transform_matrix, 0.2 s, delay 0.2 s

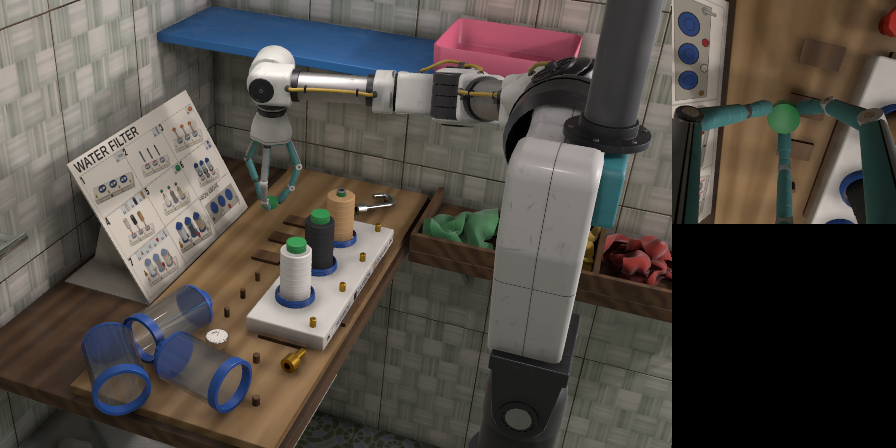R 611 -539 885, 4 -5 -100, -95 30 -5, 30, tips 0 -20 198, 17 11 199, -19 12 199. Base. Camera -25 841 1702, 29 -82 -50, -93 -36 5
matrix: -0.302 -0.953 0.037 0.611 -0.953 0.300 -0.046 -0.539 0.033 -0.049 -0.998 0.885; gripper: 0.030; thumb: 0.000 -0.020 0.198; index: 0.017 0.011 0.199; middle: -0.019 0.012 0.199
base: 0.000 0.000 0.000

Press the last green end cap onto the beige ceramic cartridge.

matrix: 0.035 -0.999 0.041 0.508 -0.999 -0.036 -0.017 -0.537 0.019 -0.040 -0.999 0.950; gripper: 0.015; thumb: 0.000 0.006 0.189; index: -0.016 -0.010 0.183; middle: 0.014 -0.008 0.184
